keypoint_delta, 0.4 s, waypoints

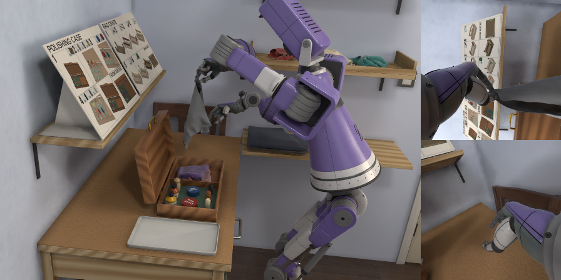R 50 695 1862, -62 65 -45, -58 0 81, 24, tips 15 20 124, 15 74 125, 6 43 75, -10 40 66. L -25 437 1627, -62 55 -56, 77 28 -57, 0, tips 16 -40 123, 18 -56 124, 7 -45 63, -10 -43 55. Base. Camera 826, 2 39 92, 100 -5 0

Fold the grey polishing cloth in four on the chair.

R500500500498501504503501497t500500500i500500500m500500500r500500500 L498503502502490490502491489t501485494i501516493m500500501r500500500 B500500500
